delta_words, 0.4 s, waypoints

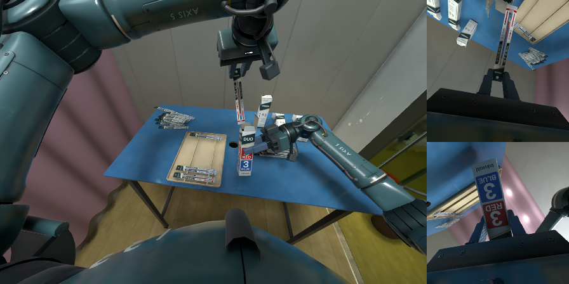R 110 350 332, -94 32 -15, 2 -37 -93, 42. L 65 133 412, -1 75 66, -98 11 -14, 22. Base. Camera 473, 0 70 72, 100 0 0

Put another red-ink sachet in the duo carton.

R right 0 tipaway 0 close 1 L right 32 up 5 near 10 tipaway 5 cw 5 tipleft 4 close 2 B500500500
